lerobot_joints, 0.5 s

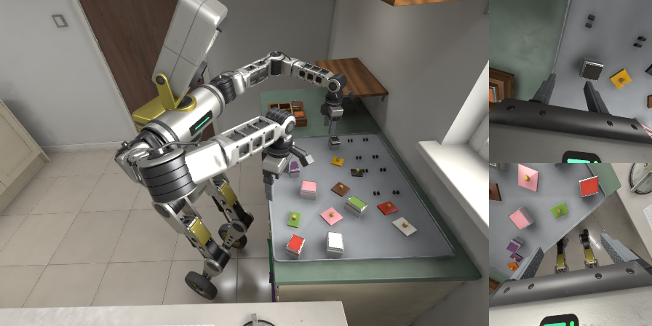R joints 118 22 -105 100 -65 82 -106, 402 -44 208, 0 0 -100, 0 -100 0, 110. L joints 97 75 -103 89 92 -85 47, 429 458 89, 0 0 -100, 55 -83 0, 54. Torso joints 413. Base. Camera 599 -512 753, -41 62 -67, 87 49 -8
{"right_j1.pos": 118.1, "right_j2.pos": 21.6, "right_j3.pos": -104.6, "right_j4.pos": 100.2, "right_j5.pos": -64.9, "right_j6.pos": 82.5, "right_j7.pos": -106.4, "right_grip.pos": 100, "left_j1.pos": 97.5, "left_j2.pos": 74.9, "left_j3.pos": -102.8, "left_j4.pos": 88.7, "left_j5.pos": 92.1, "left_j6.pos": -84.7, "left_j7.pos": 46.9, "left_grip.pos": 50, "t1.pos": 413.0, "forward.pos": 0.0, "left.pos": 0.0, "turn_left.pos": 0.0}

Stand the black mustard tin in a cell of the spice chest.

{"right_j1.pos": 118.1, "right_j2.pos": 21.7, "right_j3.pos": -104.5, "right_j4.pos": 100.3, "right_j5.pos": -64.9, "right_j6.pos": 82.5, "right_j7.pos": -106.4, "right_grip.pos": 100, "left_j1.pos": 97.9, "left_j2.pos": 66.6, "left_j3.pos": -105.2, "left_j4.pos": 82.0, "left_j5.pos": 94.2, "left_j6.pos": -82.6, "left_j7.pos": 49.5, "left_grip.pos": 50, "t1.pos": 412.8, "forward.pos": 0.0, "left.pos": 0.0, "turn_left.pos": 0.0}
